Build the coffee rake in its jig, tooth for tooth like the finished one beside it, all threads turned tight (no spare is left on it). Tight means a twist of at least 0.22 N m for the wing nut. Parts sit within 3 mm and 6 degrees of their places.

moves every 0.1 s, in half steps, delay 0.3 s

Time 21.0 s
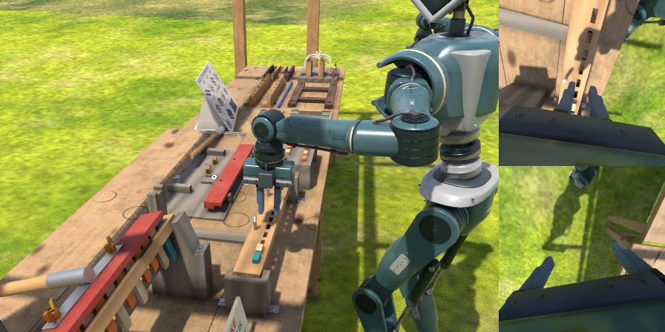C525 R654611666500600500401500487110e726577653 L510639486499600500597501477026e569578442

L540500632e402496553
L538500633
L540502637
L542504636
L541504634
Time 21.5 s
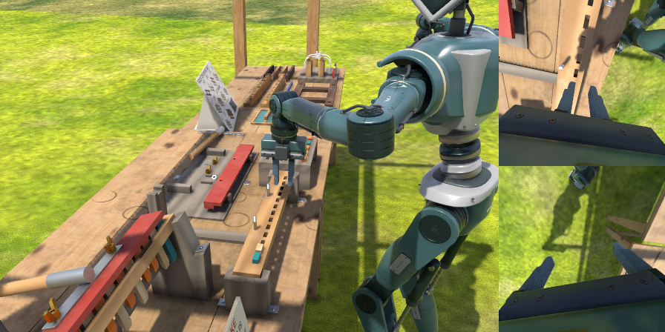C525 R654611666500600500401500487110e726577653 L521638521499600499597500477026e546577454

L541504634
Re501500502 L541504634e421490644
L541504634
L539506630502498499500
L535518606
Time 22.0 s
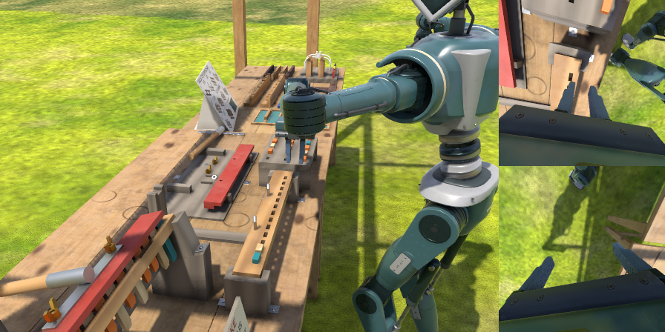C525 R654611665500600500401500487110e726577653 L532639556500600499597500477026e520575487

L520536567
L507538531
L502522510
hold
hold
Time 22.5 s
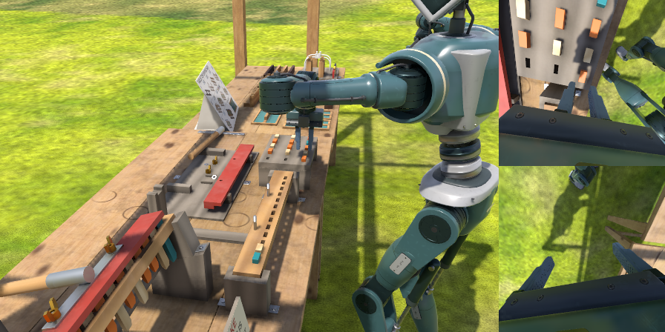C525 R654611666500600500401500487110e726577653 L540645582500600499598500478026e514577514

hold
hold
L499514498
L499526498499502498500
L499532498
L500528500500500500482
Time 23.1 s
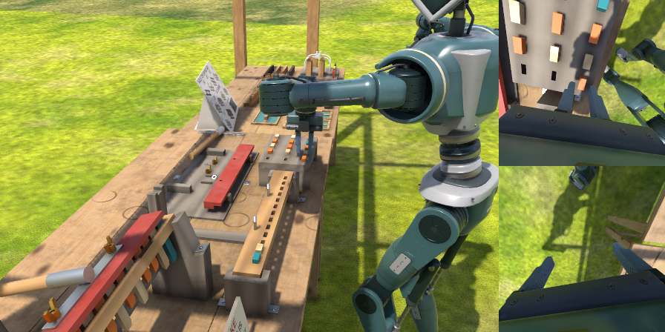C525 R654611666500600500401500487110e726577653 L540647582500600500597500478026e514578514

L500518500
L500506500
hold
hold
hold
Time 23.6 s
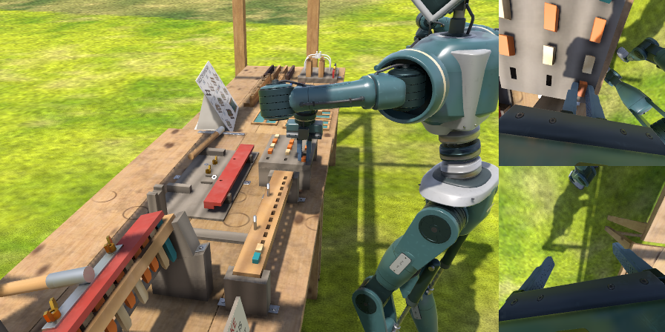C525 R654611666500600500401500487110e726577653 L540653582500600500597500477013e514581514

L500498500500500500495
L500480500e499486496
L500460500e499474496
L500436500
L500422500
L500416500
L500416494
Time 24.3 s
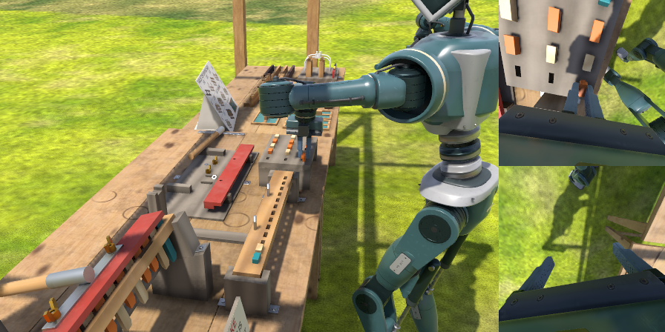C525 R654611666500600500401500487110e726577653 L540647582500600500597500477013e514576513

L489426466
L479442431
L470470400
L463492382
L461504376
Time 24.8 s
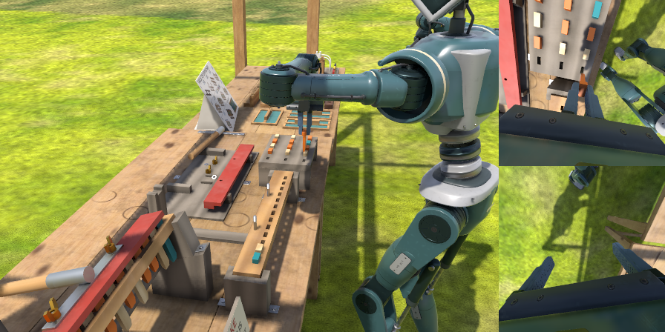C525 R655611666500600500401500487110e726577653 L538625575500600500597500477013e515569504

L461506376
L460506374
L461506376
L462506373498500501500
L462506373e604526417
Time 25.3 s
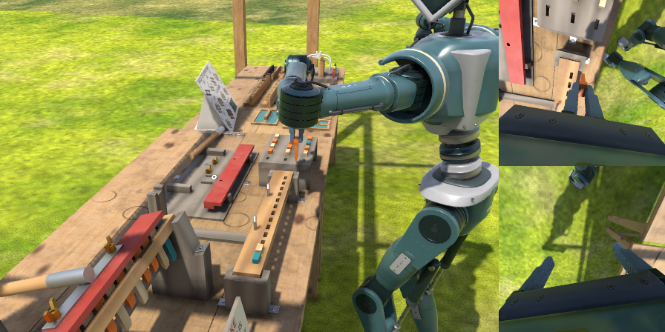C525 R654611666500600500401500487110e726577653 L529624546501600500597499477013e531574468

L461504376
L461504376
L461504376
L460504374e576514468
L461504376e559516480
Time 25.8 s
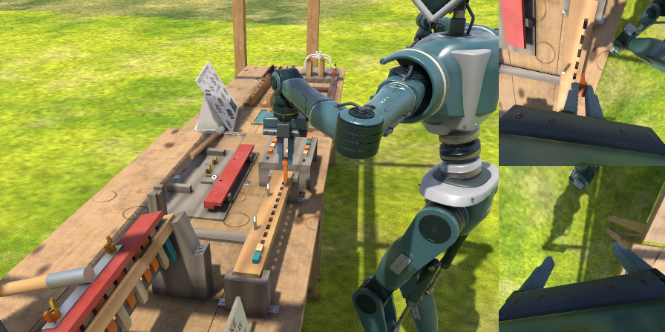C525 R654611665500600500401500487110e726577653 L517626511501600500597499477013e556579447

L463506377e546512487
L462508380e538500488
L465514387e525500493
L474528422e512506498
L486540461
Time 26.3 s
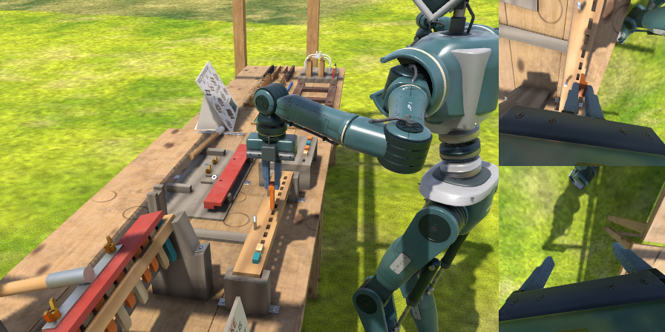C525 R654611666500600500401500487110e726577653 L508627481501600500597499477013e572582442

L493530488
hold
hold
hold
L498506501
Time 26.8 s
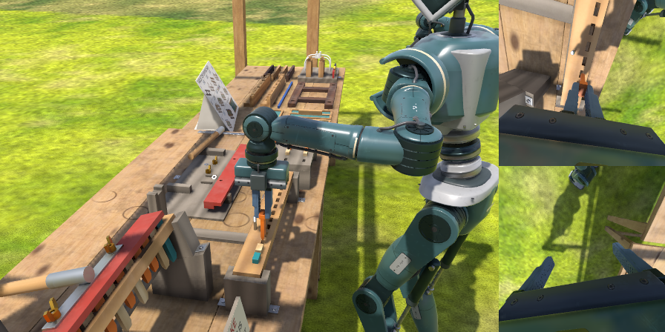C525 R654611666500600500401500487110e726577653 L504634466500600500597499477013e574583441

L499514503
L499522503
L498528501
L500544500
L500558500e498506501
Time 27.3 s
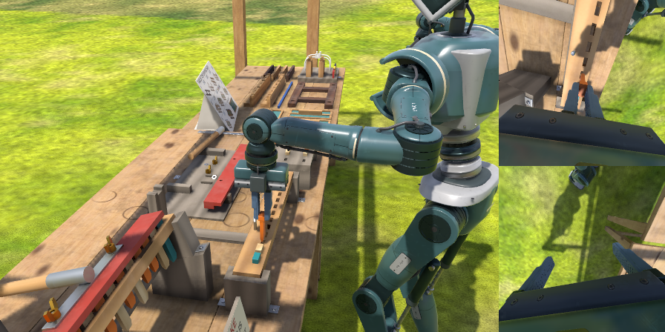C525 R654611666500600500401500487110e726577653 L504636467500600500597500477013e574582441

L498560501501500502500e496508501
L498554501e494508502
L500532500e496504501
Le500502500
hold
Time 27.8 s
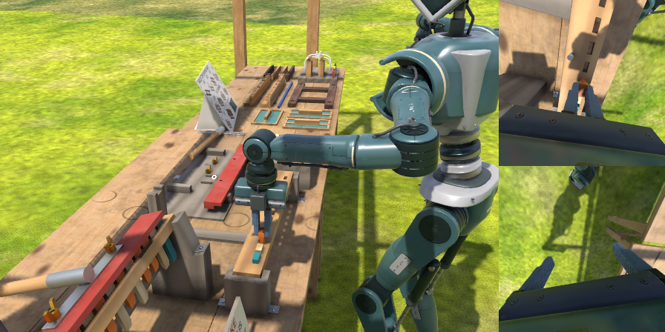C525 R654611665500600500401500487110e726577653 L503649467500600500597500477013e573584442

hold
L500500500500500500513
hold
hold
hold
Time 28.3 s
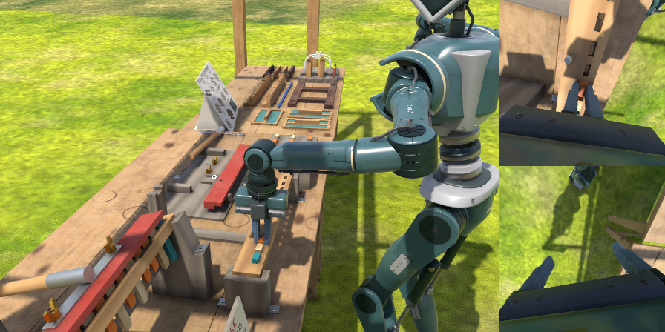C525 R654611666500600500401500487110e726578653 L503651467500600500597500477017e573584442

L500498500
L500486500
L501470504
L502446523
L505430547e489500504
L505448583
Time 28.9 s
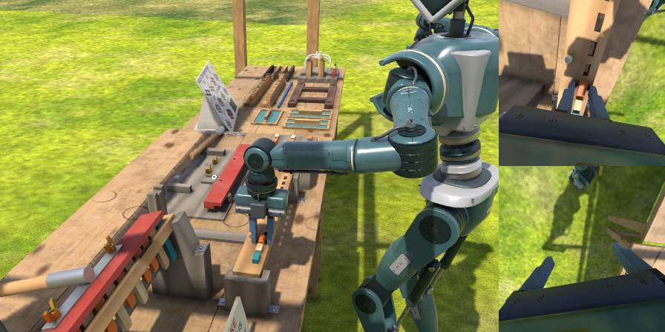C525 R654611666500600500401500487110e726578653 L503649467500600500597500477026e573583441

L506478615
L510498631
L509500635e425490528
L509500633e418494537
L508500631
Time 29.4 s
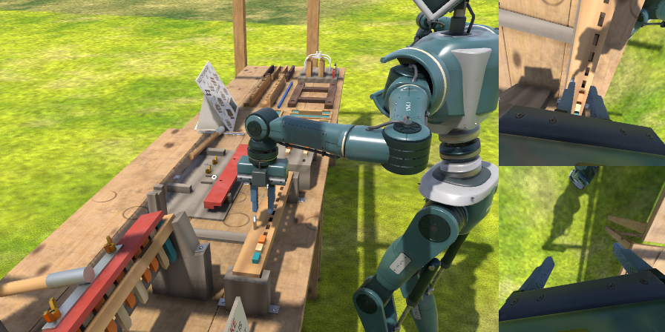C525 R655611665500600500401500487110e726576653 L505638487500600500597500477026e564581444

L508500631
L510502633
L509502635
L508502631
L509502633502500499500
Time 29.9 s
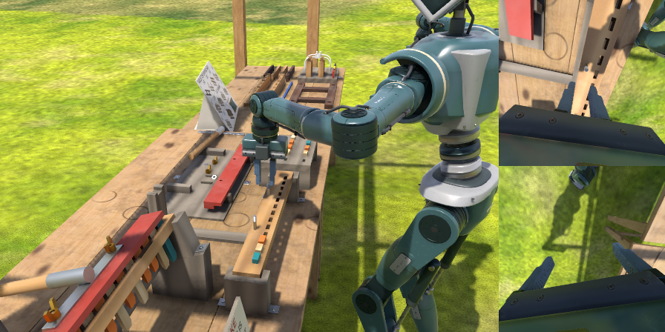C525 R654611665500600500401500487110e726577653 L507638522500600499597500477026e540577458

L510502631e430480615
L510502633e440476620
L509502633
L509504633
L510504633502500499500
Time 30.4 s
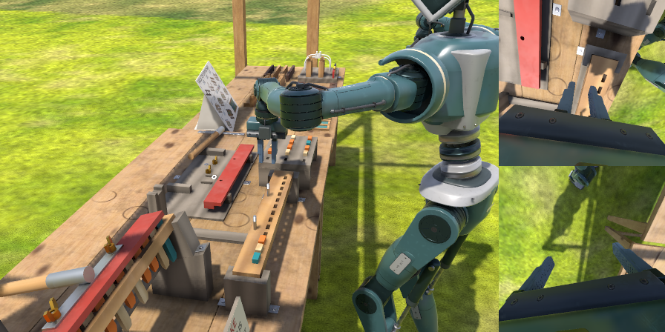C525 R654611665500600500401500487110e726577653 L510639556500600499597500477026e520571487

L512506630
L510512620
L506528585
L501538544
L499530513
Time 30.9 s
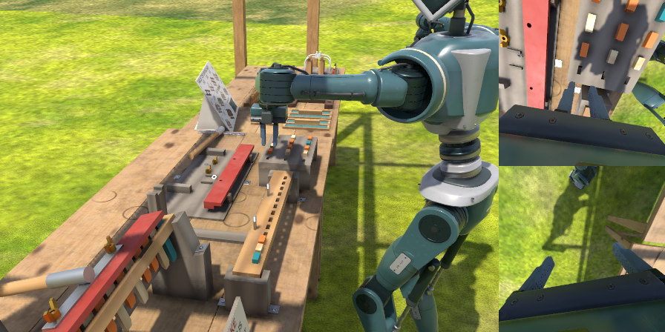C525 R654611666500600500401500487110e726577653 L513640591500600500597500477026e514571521

hold
hold
hold
L500500500
hold
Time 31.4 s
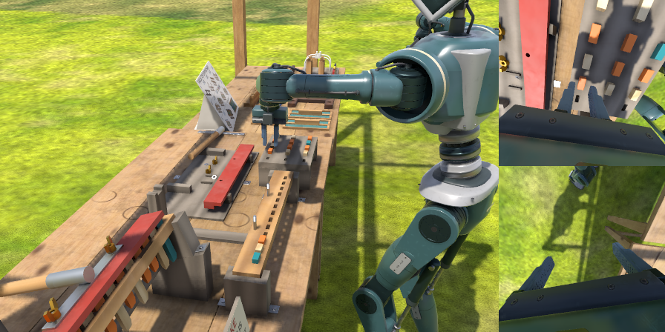C525 R654611666500600500401500487110e726577653 L513646600500600500597500477026e515574527

L500506500
L498518501
L498528501
L498530501500498500500
L498524501500498500481e500502506
L500512500e501496502
Le500496500
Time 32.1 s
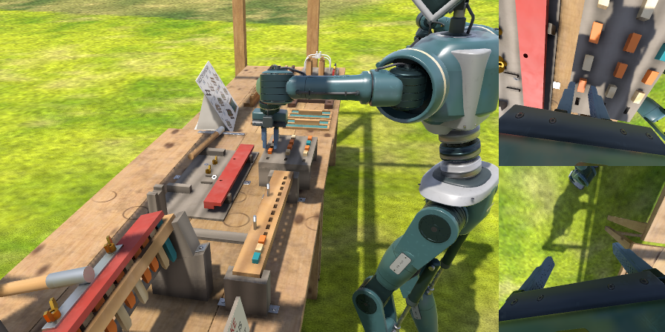C525 R654611666500600500401500487110e726577653 L513650600500600500597500477026e515576528

hold
hold
hold
L500490500
L500470500
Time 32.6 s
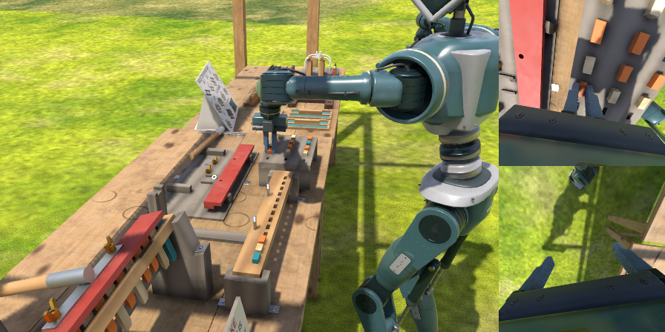C525 R654611666500600500401500487110e726577653 L513653600500600500598500478013e515576528

L500446500
L500428500
L499418498
L499414498
L499420479
L498430443
